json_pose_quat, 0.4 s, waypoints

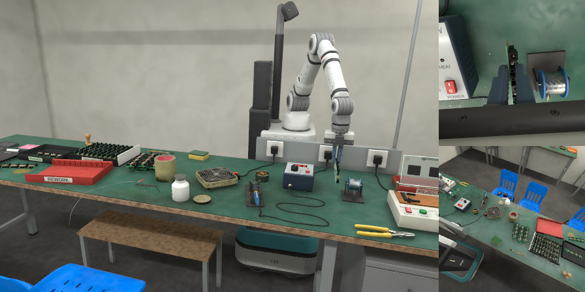R 234 -520 129, 0 0 -100, 100 -5 0, 8. Base. Camera 67 -1831 569, -24 93 -30, 97 25 0
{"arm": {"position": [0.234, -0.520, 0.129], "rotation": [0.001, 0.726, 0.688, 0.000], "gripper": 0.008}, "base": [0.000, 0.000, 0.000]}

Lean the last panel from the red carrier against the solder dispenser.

{"arm": {"position": [0.236, -0.522, 0.107], "rotation": [0.003, 0.726, 0.688, -0.001], "gripper": 0.000}}
